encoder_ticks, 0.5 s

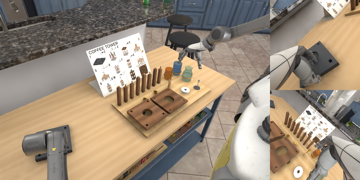R joints 17 139 -49 119 -31 17 153, 445 -503 232, 0 0 -100, 100 0 0, 104, tips 9 -10 133, 25 112 135, 7 113 135, -11 113 131. L joints 52 47 -45 84 66 -59 3, 769 250 27, 0 0 -100, -81 59 0, 42, tips 14 -21 134, 26 -80 135, 7 -79 135, -11 -44 71. Torso joints 625. Base. Camera 186 463 836, 42 -64 -65, -83 -56 2
2239,3629,1486,3399,1698,2239,3794,104,9,-10,133,25,112,135,7,113,135,-11,113,131,2641,2584,1537,3006,2798,1372,2082,42,14,-21,134,26,-80,135,7,-79,135,-11,-44,71,625,0,0,2048

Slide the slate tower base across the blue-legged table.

2243,3629,1482,3399,1698,2240,3792,104,9,-10,133,25,112,135,7,113,135,-11,113,131,2618,2587,1535,3074,2733,1362,2182,25,17,-56,123,23,-61,131,6,-62,130,-11,-44,65,625,0,0,2048
